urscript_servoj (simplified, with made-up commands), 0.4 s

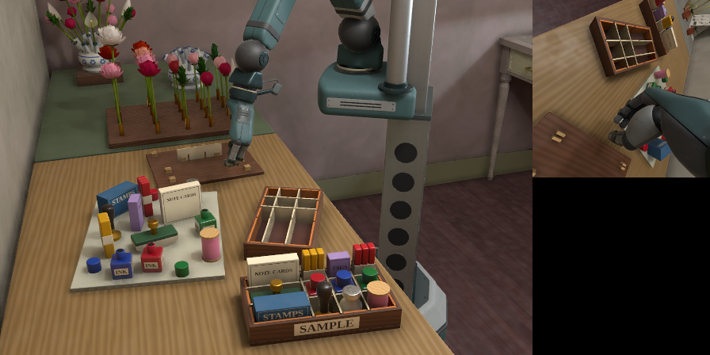R joints -66 31 108 17 -54, 292 478 81, 44 -20 -87, -31 88 -36, 15, tips 15 32 124, 21 62 125, 4 62 125. Torso joints 618. Base. Camera -133 1672 637, 25 -86 -44, -96 -26 -2
servoj([-1.1532, 0.5402, 1.8923, 0.2909, -0.9352])
rq_move(214)
set_thumb([0.015, 0.032, 0.124])
set_index([0.021, 0.062, 0.125])
set_middle([0.004, 0.062, 0.125])
set_torso([0.618])
set_base([0.000, 0.000, 0.0000])

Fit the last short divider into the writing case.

servoj([-0.9786, 0.5636, 1.8267, 0.5006, -1.2066])
rq_move(215)
set_base([0.000, 0.000, 0.0004])
